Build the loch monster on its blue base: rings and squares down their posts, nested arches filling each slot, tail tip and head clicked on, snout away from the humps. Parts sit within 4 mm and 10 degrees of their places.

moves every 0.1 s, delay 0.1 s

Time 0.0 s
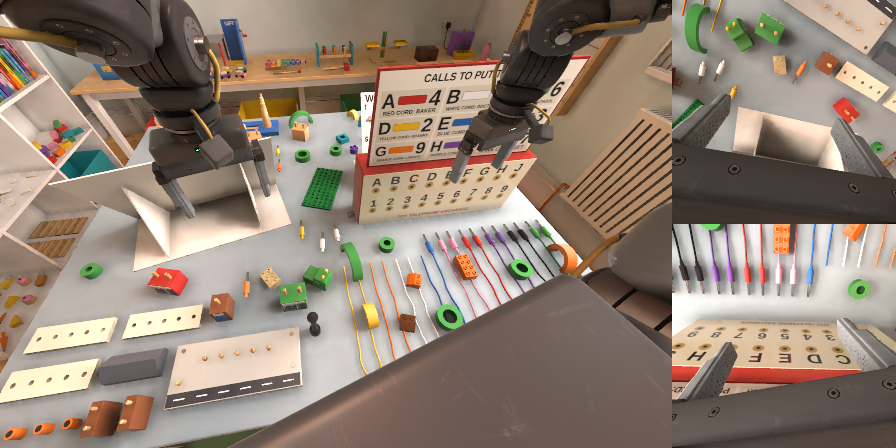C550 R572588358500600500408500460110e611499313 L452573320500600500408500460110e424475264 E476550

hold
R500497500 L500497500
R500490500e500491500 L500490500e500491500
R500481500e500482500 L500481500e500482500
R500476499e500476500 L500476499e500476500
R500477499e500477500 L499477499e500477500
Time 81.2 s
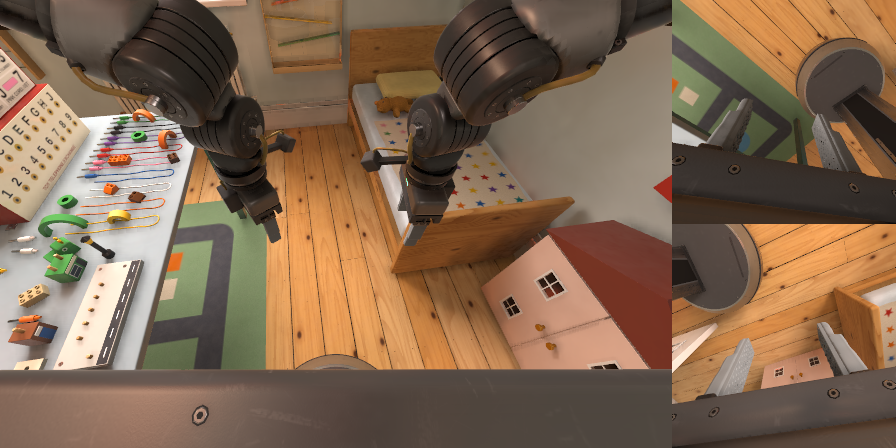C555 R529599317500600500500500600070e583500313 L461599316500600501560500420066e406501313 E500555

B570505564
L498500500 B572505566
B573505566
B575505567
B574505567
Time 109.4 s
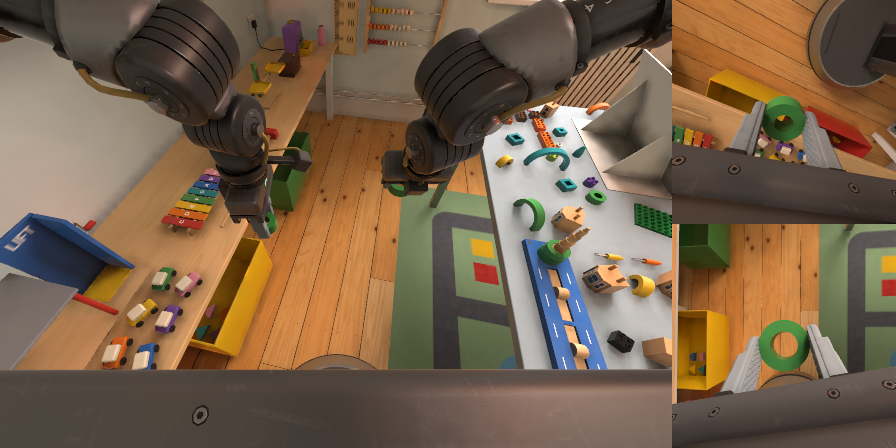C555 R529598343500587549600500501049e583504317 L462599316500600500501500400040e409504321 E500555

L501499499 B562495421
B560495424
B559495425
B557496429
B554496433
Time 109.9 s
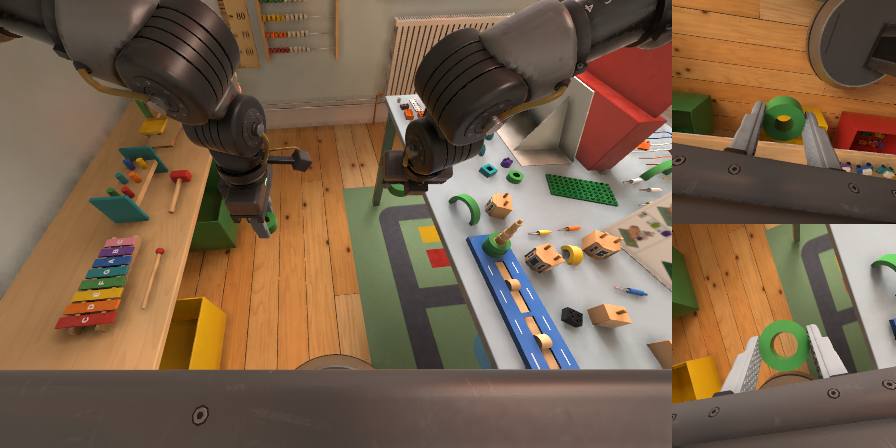C555 R529598343500587549600500501049e583504317 L462599316500600500501500400040e409504320 E500555

R500499499 B552496435
B551497437
B548497442
B544498444
B541498448
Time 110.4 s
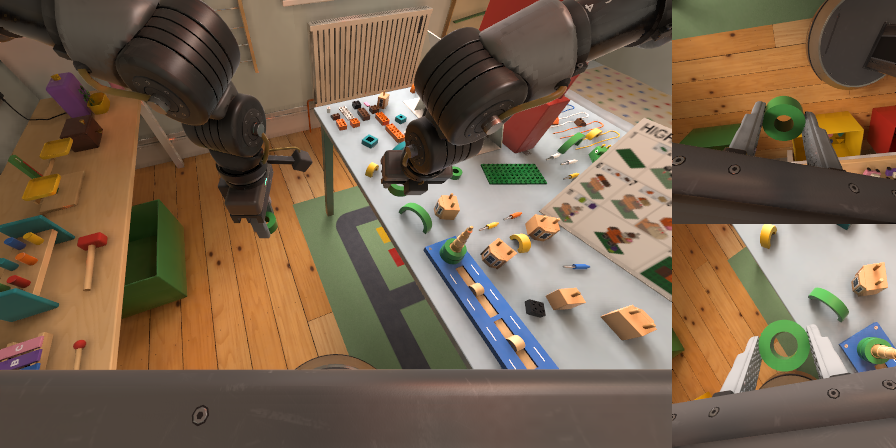C555 R529598343500587549600500501049e582504316 L462599316500600500501500400040e408504319 E500555

R500499498 L500499498 B539498453
B536498455
B533499461
B529499466
R499499499 B526499469
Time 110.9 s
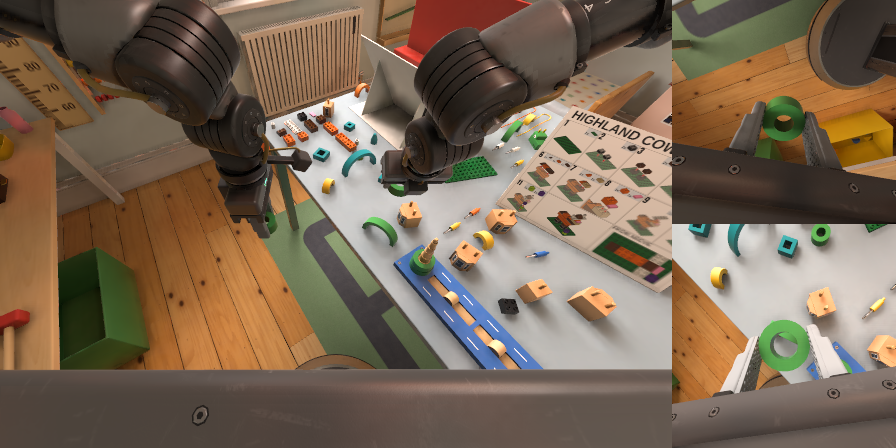C555 R529598343500587549600500501049e580504316 L462599316500600500501500400040e407504317 E500555

L499499498 B522499473
B519500478
B515500483
R498500500 B512500485
L499500499 B507500489
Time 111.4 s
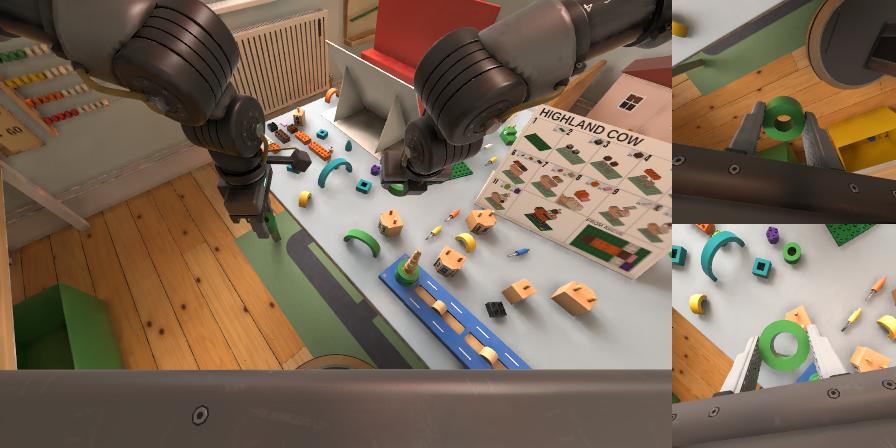C555 R529598343500587549600500501049e579504316 L461599316500600500501500400040e405504314 E500555

B503500493
R500498498 B501500492
B501500481
R501500499 B500500466
L502500501 B500500452
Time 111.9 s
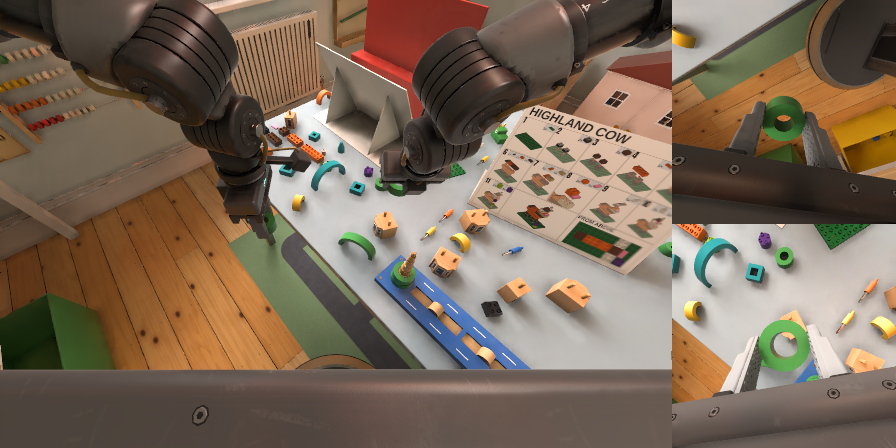C555 R529598343500587549600500500049e579504316 L461599316500600500501500400040e405504314 E500555

R503501500 B501500440
L502499500 B501500432
R501499500 B501500429
R501499499 B501500429
B501500432
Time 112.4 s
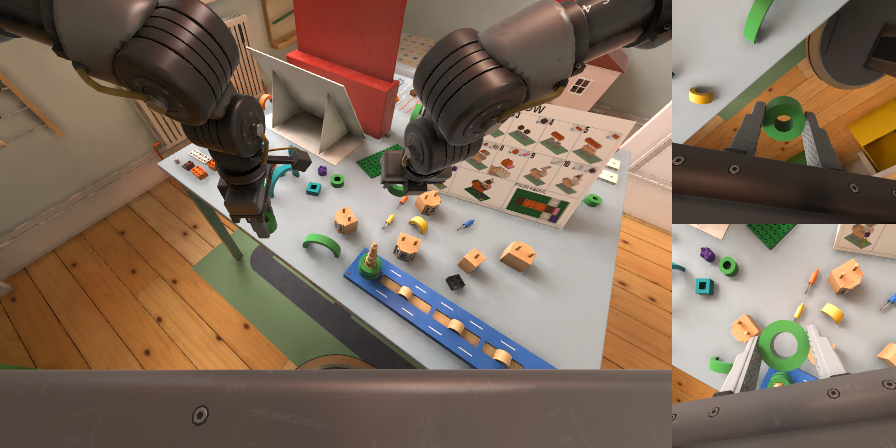C555 R529598343500587549600500501049e582504314 L461599316500600500501500400040e408504316 E500555

B500500439
R499500500 B500500450
B500500464
B500500479
R498500500
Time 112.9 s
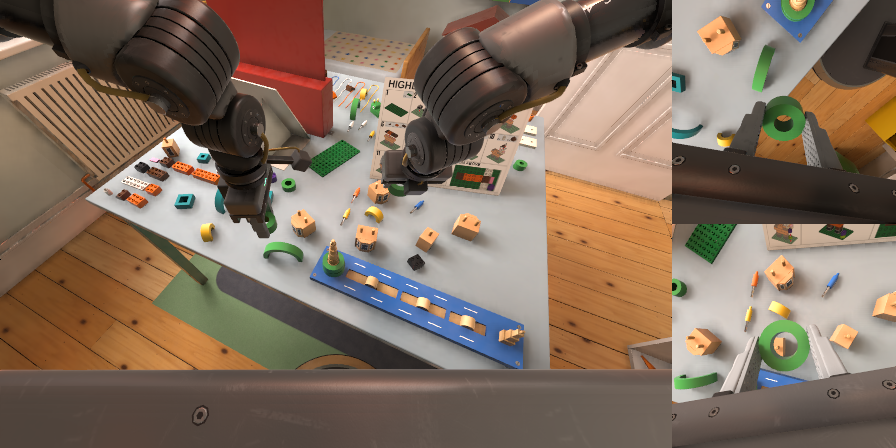C555 R529598343500587549600500501049e579504316 L461599317500600500501500400040e405504314 E500555

R497500500 L498500499
R498499500
hold
hold
hold
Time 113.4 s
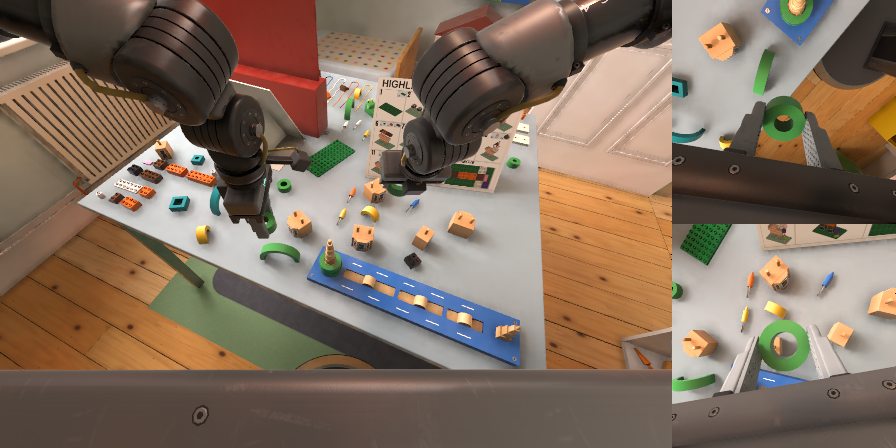C555 R529598343500587549600500501049e579504316 L461599316500600500501500400040e405504314 E500555

hold
hold
R488503492500497500500 L486500500500499500500
R475506484500495500500 L471500500
R461509477500492500500 L455500500500498500500
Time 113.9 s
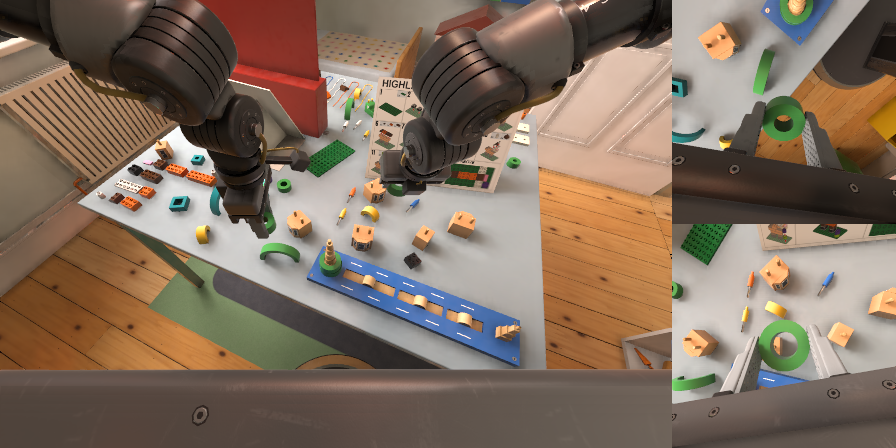C555 R527598342499587549600500502049e577504316 L460599316500600500501500400040e403504313 E500555

R453510473500490500500 L447500499500497500500
R451512470500489500500 L444500499500497500500e448506474
R452513470500489500500 L447500499500497500500e451506471
R454514471500489500500 L458500500
R457515473500489500500e451510497 L468500500499498501500
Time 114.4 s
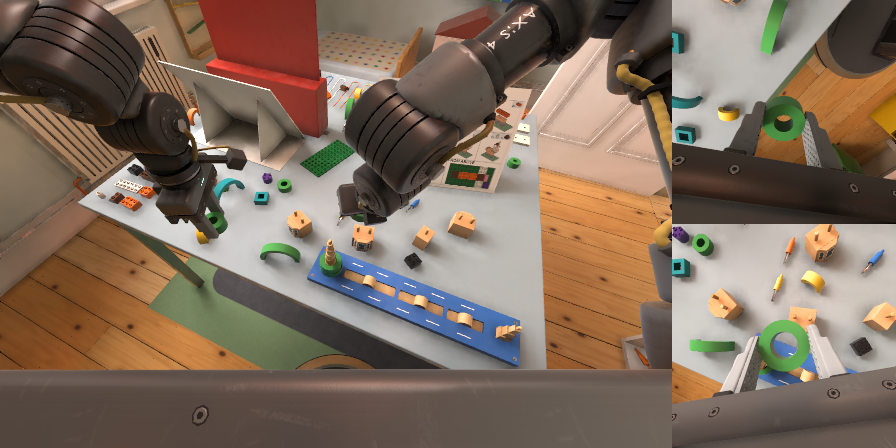C555 R508603330492587548599500516049e553506319 L437599316500600500505500400040e379507302 E500555

R468519480499492500500e462513498 L482500500
R481520488
R493513494500499501500
R499505498
hold
